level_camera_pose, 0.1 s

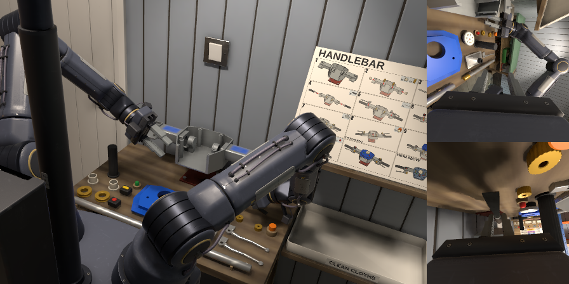R 163 800 1048, -66 55 51, -62 0 -79, 16. L -92 624 1024, 77 45 -46, 39 -89 -23, 44. Base. Camera 850, 4 50 86, 100 -9 0
R541700512434555551438500421016 L477656506577545454539411477044 B500500500

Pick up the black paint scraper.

R535691507429550550442499418001
